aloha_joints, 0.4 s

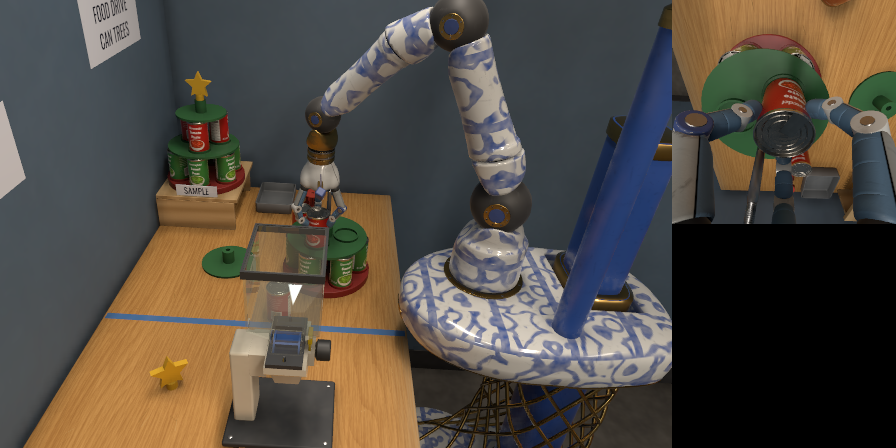R joints 21 17 -4 120 1 42 2, 411 -163 182, 1 -2 -100, 89 -45 2, 47, tips 0 -31 146, 28 15 146, -28 16 146. Torso joints 574. Base. Camera 375 856 797, -1 -85 -53, -100 -2 5
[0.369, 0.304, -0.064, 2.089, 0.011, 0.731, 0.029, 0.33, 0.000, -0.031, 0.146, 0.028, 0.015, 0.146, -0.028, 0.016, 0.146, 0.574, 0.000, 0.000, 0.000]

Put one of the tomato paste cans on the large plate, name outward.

[0.369, 0.304, -0.064, 2.089, 0.011, 0.730, 0.029, 0.38, 0.000, -0.035, 0.146, 0.031, 0.017, 0.146, -0.031, 0.018, 0.146, 0.574, 0.000, 0.000, 0.000]
